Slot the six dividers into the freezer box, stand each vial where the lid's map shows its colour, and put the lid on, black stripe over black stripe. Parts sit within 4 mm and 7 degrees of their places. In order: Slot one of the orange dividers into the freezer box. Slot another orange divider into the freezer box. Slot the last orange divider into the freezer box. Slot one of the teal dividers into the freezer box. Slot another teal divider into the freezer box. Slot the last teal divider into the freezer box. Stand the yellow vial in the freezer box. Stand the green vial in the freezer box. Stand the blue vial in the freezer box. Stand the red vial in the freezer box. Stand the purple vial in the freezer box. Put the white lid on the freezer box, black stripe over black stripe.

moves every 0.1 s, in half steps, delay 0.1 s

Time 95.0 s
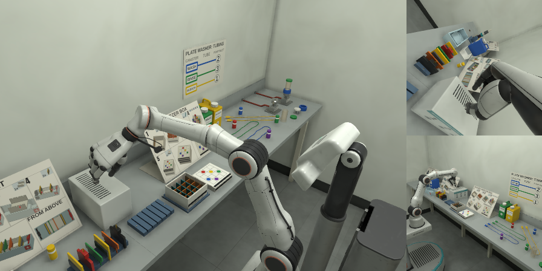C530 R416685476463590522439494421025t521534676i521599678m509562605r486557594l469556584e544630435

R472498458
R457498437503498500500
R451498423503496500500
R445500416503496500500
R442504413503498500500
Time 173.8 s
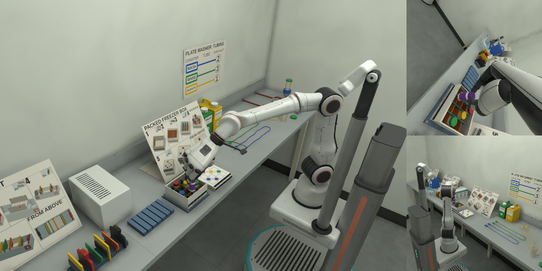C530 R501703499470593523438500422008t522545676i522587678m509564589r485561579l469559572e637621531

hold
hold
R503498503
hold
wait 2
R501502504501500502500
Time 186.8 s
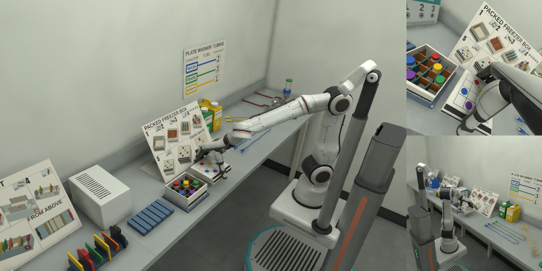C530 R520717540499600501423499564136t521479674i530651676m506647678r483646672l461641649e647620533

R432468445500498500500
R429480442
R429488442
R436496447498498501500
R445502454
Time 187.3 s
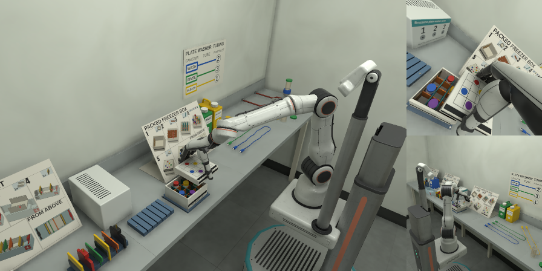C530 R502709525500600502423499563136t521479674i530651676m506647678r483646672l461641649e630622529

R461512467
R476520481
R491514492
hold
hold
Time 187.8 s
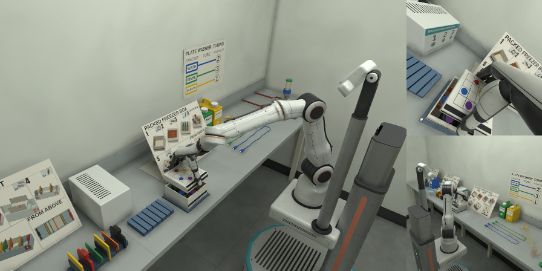C530 R492713517500600501422499563136t521479674i530651676m506647678r483646672l461641649e619625525

hold
R506500482498498501500
R507502465497498503500
R508508467498498504500
R507512481498498504500
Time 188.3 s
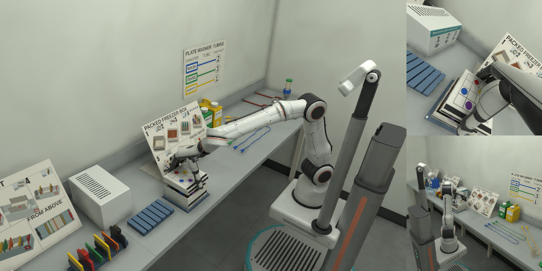C530 R492713513499600500422499562136t521479674i530651676m506647678r483646672l461641649e620625525

R505516490
R502516499
R500516500
R501516502
R503516500
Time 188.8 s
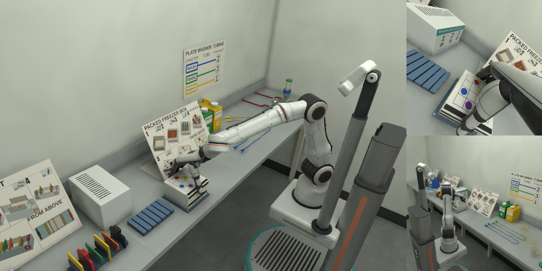C530 R493718510497600499421498561136t521480674i530651676m506647678r482646672l461641649e619625524

R503516500
R501516502
R501514502
R501508502
hold
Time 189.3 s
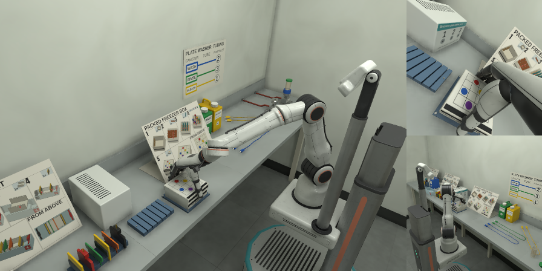C530 R493722510497600499421498561136t521480674i530651676m506647678r482646672l461641649e618626524

hold
Rt500502501i500499500l500501500
Rt500499500i500499500m500500501r500501500
Ri500501500m500501500
Rt500499499i500503499m500502499r500502500l500501499
R503500500500500500500t500498498i500503498m500503498r500503500l500502499
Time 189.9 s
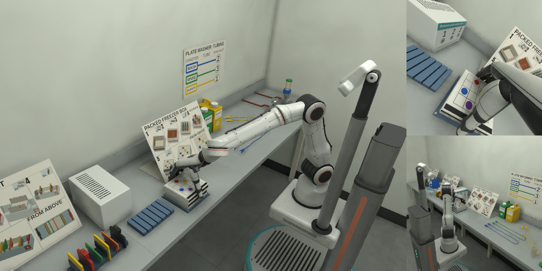C530 R493723510497600499421498561136t522478673i530652676m506648679r482647672l461642649e618626524

Rt500496498i500506497m500504498r500503500
Rt500493496i500508495m500509495r500511496l500509495
Rt501495497i500504497r500510495l500510493
Rl500509494
Rt502500500l499507495
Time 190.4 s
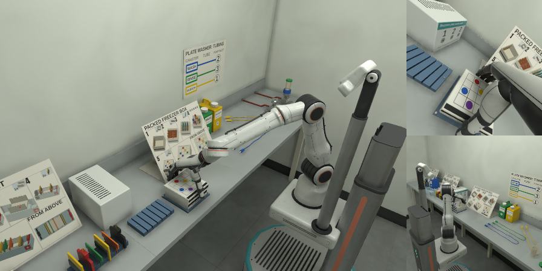C530 R493723510497600499421498561136t522472669i530660671m506657674r482657669l461650644e618626524

Rt500501500l499504498
Rt502502500
Rt498502500
hold
hold
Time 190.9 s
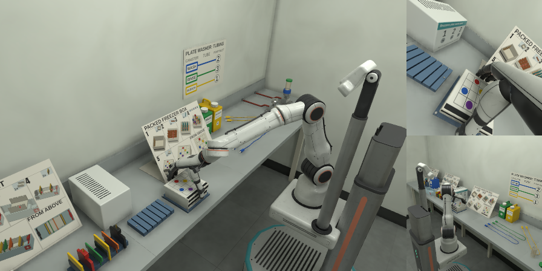C530 R493723510497600499421498561136t523474669i530659671m506658673r482660667l460656640e618626524

hold
R501474502
R503446503
R504420502
R508406501
R520398502
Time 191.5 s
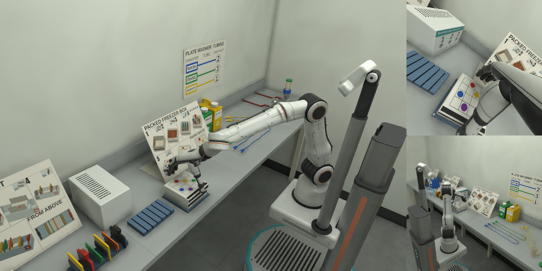C530 R493713510497600499421498561136t522474669i530659671m506658673r482660667l460656640e621625525

R534400506
R549418508
R562438511
R563466512
R555482509
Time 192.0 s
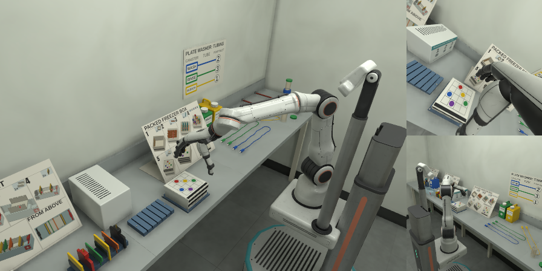C530 R503690511496600499421498561136t522474669i530659671m506658673r482660667l460656640e633621528

R531496505
hold
hold
hold
hold
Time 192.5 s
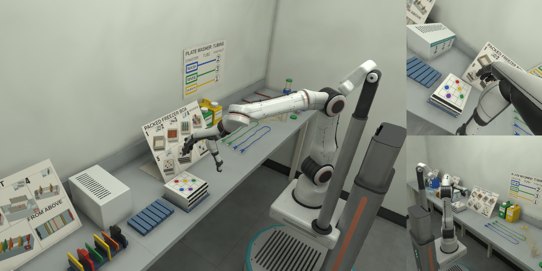C530 R510688513497600499421498561136t522474669i530659671m506658673r482660667l460656640e640620530

R503498500
hold
hold
hold
hold
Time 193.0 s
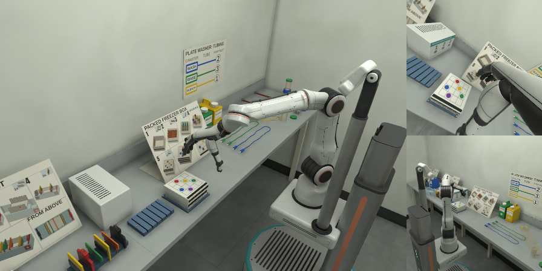C530 R510688513497600499421498561136t522474669i530659671m506658673r482660667l460656640e640620530

hold
hold
hold
hold
hold
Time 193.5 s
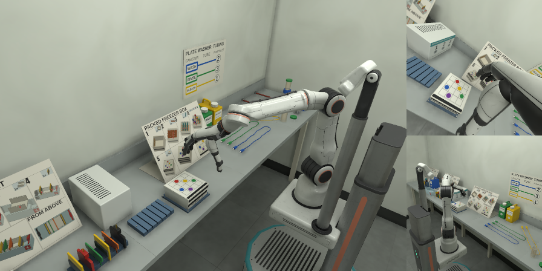C530 R510688513497600499421498561136t522474669i530659671m506658673r482660667l460656640e640620530

done
